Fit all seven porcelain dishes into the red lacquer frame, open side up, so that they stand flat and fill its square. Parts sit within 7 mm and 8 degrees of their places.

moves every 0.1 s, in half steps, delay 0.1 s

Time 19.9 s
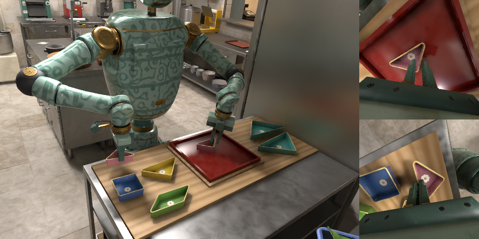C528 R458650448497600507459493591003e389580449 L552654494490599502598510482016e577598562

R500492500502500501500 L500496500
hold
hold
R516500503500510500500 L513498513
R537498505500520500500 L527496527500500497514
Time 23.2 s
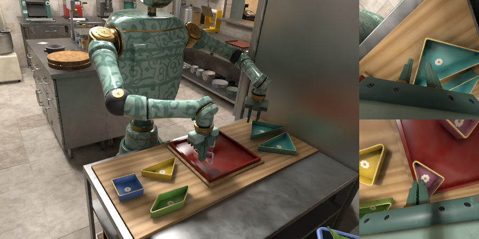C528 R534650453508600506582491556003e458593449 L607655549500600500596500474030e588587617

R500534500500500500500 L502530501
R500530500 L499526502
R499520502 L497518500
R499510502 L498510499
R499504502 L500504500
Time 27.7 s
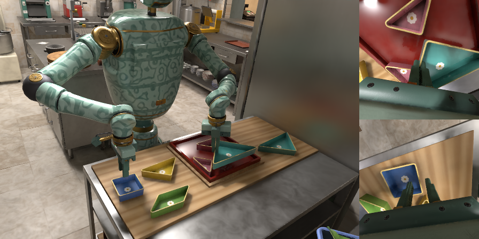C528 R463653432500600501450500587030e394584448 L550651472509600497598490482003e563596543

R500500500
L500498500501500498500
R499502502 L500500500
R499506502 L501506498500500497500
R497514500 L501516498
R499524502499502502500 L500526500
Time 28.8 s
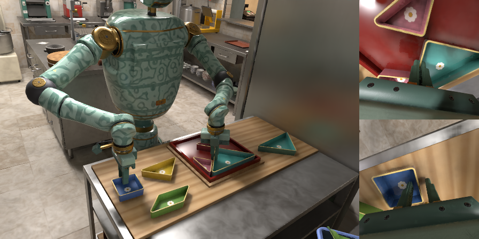C528 R463662432499600500451500587030e396588448 L550661471510599498598490482003e560599543

hold
hold
L499498502501498498500
R499500502498500499470 L499500502501500498513
hold
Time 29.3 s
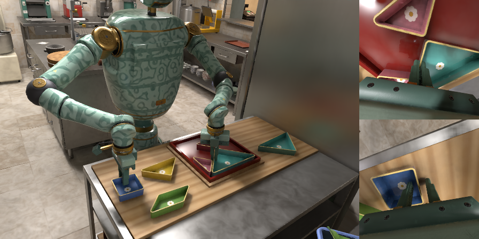C528 R463662432499600500451500587025e396588448 L550661471510599498598489482004e560599543

hold
hold
R499498502 L500494500
R499488502500500500500 L500486500
R499472502497500497500 L500474500
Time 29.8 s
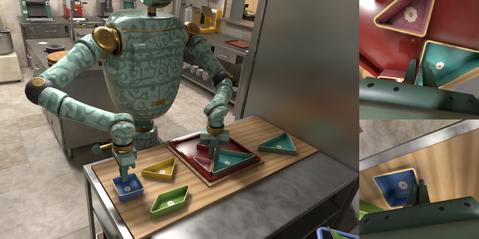C528 R463661432500600498451502587003e395587449 L551660471511599498598489482016e560599542

R500454500494500495500 L500466500
R500448500491500495500 L499464502
R502456501491500495500 L500472503
R500472500 L502482501
R500488500
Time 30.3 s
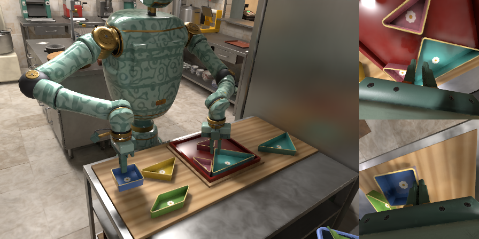C528 R463650432504600492451509587003e391582449 L551652471511599498598489482016e562596542

R500496500
hold
R500498500498500499500 L499498502
hold
hold
hold
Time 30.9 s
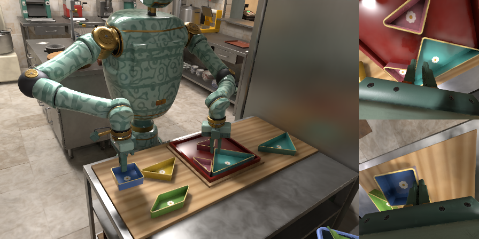C528 R463650432505600492452509587003e391581449 L551652471511599498598489482016e562596542

hold
L502500501
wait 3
R514498511500494500500 L516498513500504500500
R532496524500488500500 L537496525500510503514
R556494542498478499500 L564494542500516503500
R574494555498472499500 L585494553502522504500
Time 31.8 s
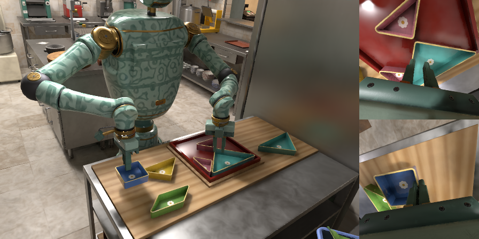C528 R468650435505600492446509584003e393583448 L556652475510600498597490477030e565596545

R583494562500468500500 L599494562502526504500
R588496566500464500500 L605496564502528504500
R591496566498464499500 L605498567502528504500
R591496566498464499500 L605498567502528504500
R588498566498466499500 L605502567502528504500
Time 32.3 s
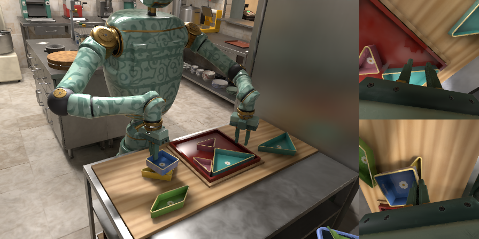C528 R493649454507600494420509560003e418595445 L586651493505600497587494451030e582595567

R590500567500464500500 L608504567503530503500
R588500566500464500500 L607506565503530503500
R588500566500464497500 L605508567503528503500
R585500566500466497500 L601510566503526503500
R578500560500470497500e583518534 L593510560502524501500
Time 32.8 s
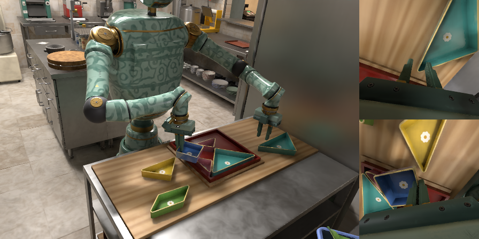C528 R517650471509600497405509530003e445601449 L615653512500600499571499430030e587593579

R559500545500476497500 L572508545502520501500
R539500531501484498500 L547504530503514500500
R519500515 L523500513501508498500
hold
R498498499498500499500
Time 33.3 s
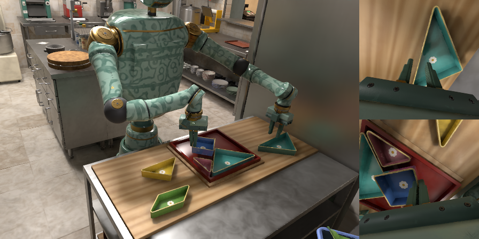C528 R527650479509600498402509518003e455603454 L626654519499600500563500422030e587592579

hold
L499500502
hold
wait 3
R500504497
R500512497501502498500
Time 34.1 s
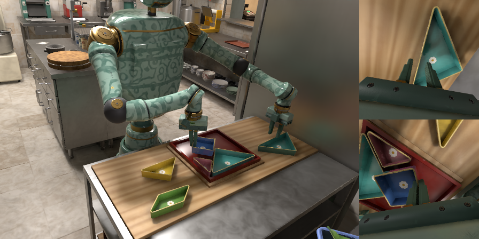C528 R527651478509600498402510518003e455603454 L626654519500600500563500422030e587592579

R500524497
R498532499
R499532502
R499530502
R500522500
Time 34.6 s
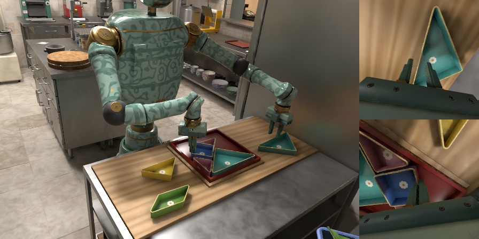C528 R527659478510600498402510519003e453607456 L626654519500600500563500422030e587592579

R500512500500500500513
R502504501
hold
hold
R497496500
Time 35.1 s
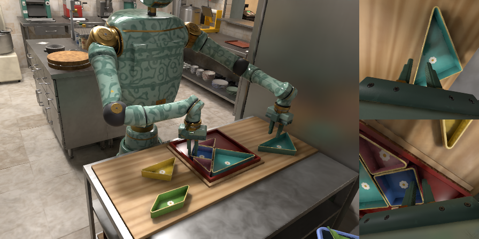C528 R527661478510600498402510519016e453608457 L626654519500600500563500422030e587592579

R497490500
R500480500
R500468500
R497458497
R488458483500498503500
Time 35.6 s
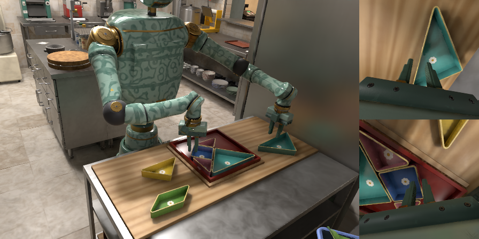C528 R527654478510599498402510519016e454605455 L626654519500600500563500422030e587592579

R473466463502498504514
R456478436501496506500
R441492414501494508500e442486474
R437506403502494510500
R437518406502496510500
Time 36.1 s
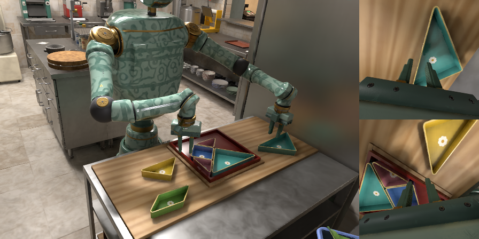C528 R515650459504600500401504515030e442600448 L626654519500600500563500422030e587592579

R449520426501496508500
R465516451
R483510476
R495504493
hold
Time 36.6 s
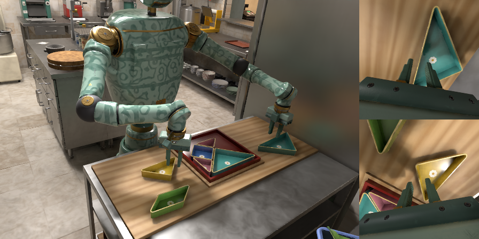C528 R507653447501600500401500513030e435599446 L626654519500600500563500422030e587592579

hold
R499498502
hold
R500500500
R500504500
R500510503
R500518503499500502500
R499522502
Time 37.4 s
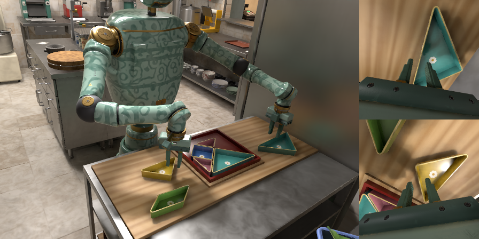C528 R507655448500600500401500513030e435600447 L626654519500600500563500422030e587592579

R499520502
R499516502
R500510500
R500506500
hold
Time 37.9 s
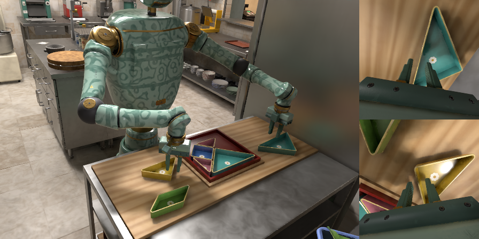C528 R507660448500600500401500513030e435602448 L626654519500600500563500422030e587592579

hold
R500498500500500500470
hold
hold
hold
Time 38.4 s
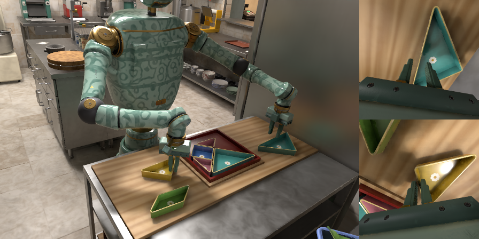C528 R507660448499600500401500513004e435602448 L626654519500600500563500422030e587592579

R499498502
R499488502502500501500
R500476500502500504500
R500462500501500506500
R499450502500500510500
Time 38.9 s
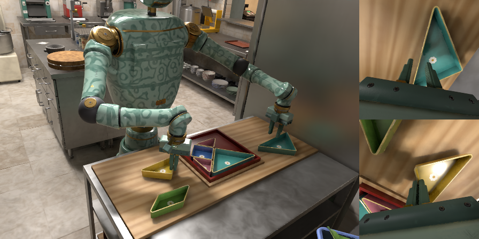C528 R507657448498600501401498513003e436600447 L626654519500600500563500422030e587592579

R499452502501500511500
R500462500502500510500
R500480500
hold
hold
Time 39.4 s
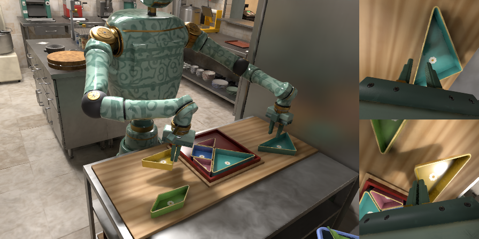C528 R507647448490600501401490513003e440594444 L626654519500600500563500422030e587592579

R501498506500510500500
R500496513500520500500
R501496521500536500500
R501496527500548500500
R502496532500556500500e504500501
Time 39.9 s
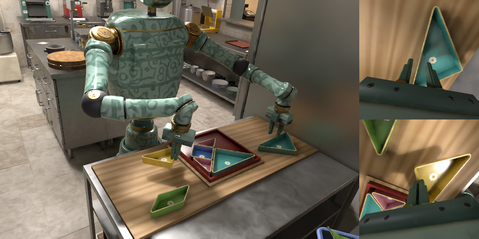C528 R507647451491600503406491533003e440593444 L626654519500600500563500422030e587592579

R504496534502558501500
R505498535502560501500
R505498535500560500500
R504496534500560500500
R502496535502560501500
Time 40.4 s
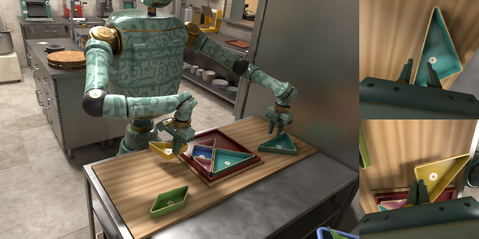C528 R509647460494600507437491577003e441592443 L626654519500600500563500422030e587592579

R504498534502560501500
R504498534502560501500
R504498534500560500500
R504498534500558500500
R505498532501558498500e500506503
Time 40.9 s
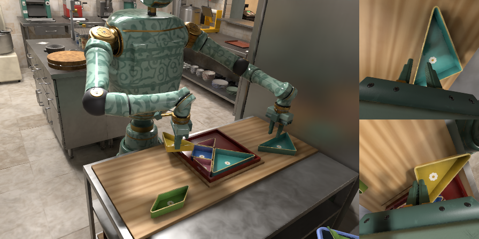C528 R510647469498600509489490599003e442591443 L626654519500600500563500422030e587592579

R505500535503560500500
R504500534503560500500
R505500532500562500500
R505500532500560500500
R504500534503558500500
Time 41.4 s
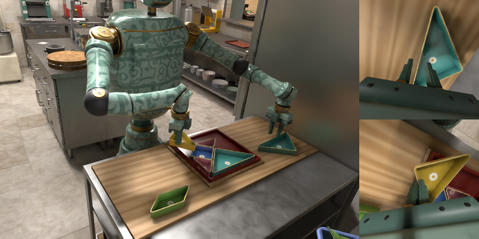C528 R511647478504600509545490589003e444591444 L626654519500600500563500422030e587592579

R503500531503556500500
R503500528501554498500
R502500522501542498500
R500500516501526498500
R501500508500512500500
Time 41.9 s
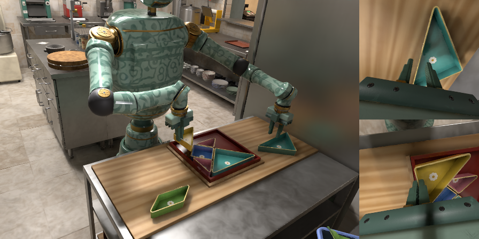C528 R512648485508599507579489560003e446592444 L626654519500600500563500422030e587592579

R500498503500504500500
R500498500
hold
hold
R500504500500502500500 L500502500
R501512498 L500506500
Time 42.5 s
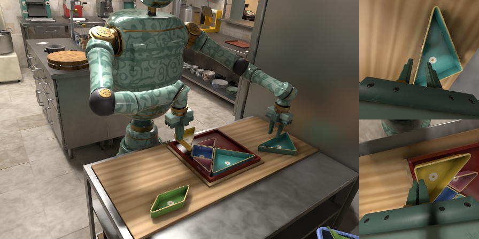C528 R513648485509599506581489557003e446592445 L626654519500600500563500422030e587592579

R500522500501502498500 L500514500
R499532502 L500520500
R498534499e493528512 L500522500
R500530500500500500500 L499520502
R499520502 L497514500
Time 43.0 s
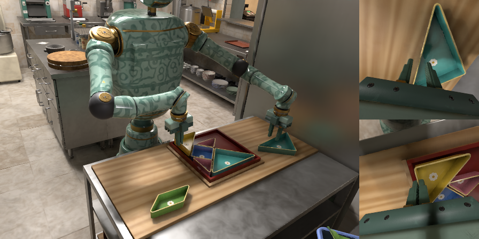C528 R513656485509599507582489556003e445597447 L627659519500600500563501422030e586594578

R499510502 L500506500
L500502500
R500500500
hold
R500500500500500500513 L499498502498500499470
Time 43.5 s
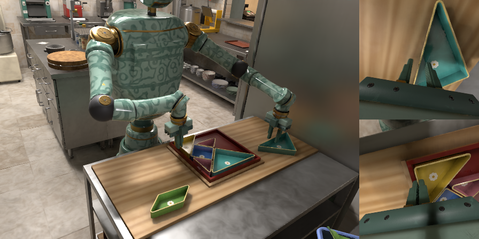C528 R513658485509599506582489556003e445598447 L626661519500600500563500422030e586594577

hold
R499500502 L500498500500500500500
hold
L500498500
R500492500 L500488500498500499500
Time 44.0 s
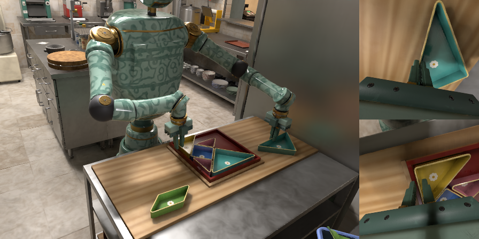C528 R513658485509599506582489556016e445598448 L626660519500600500563499422004e586594578

R500484500 L500476500495500496500
R499478502 L499458502494500495500
R499472502 L499444502491500492500
R498474499 L499446502491500492500
R499482502 L499460502491500495500
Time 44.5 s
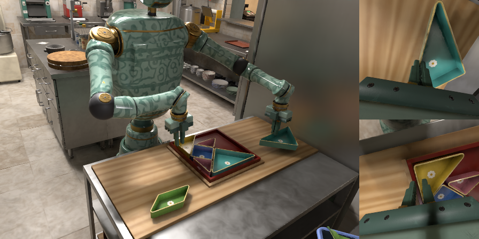C528 R513653485509599506582489556016e445595446 L626650519506600493563491423003e589592586

R500490500 L498478499
L500492500498500499500
L498496499
L498496499
hold
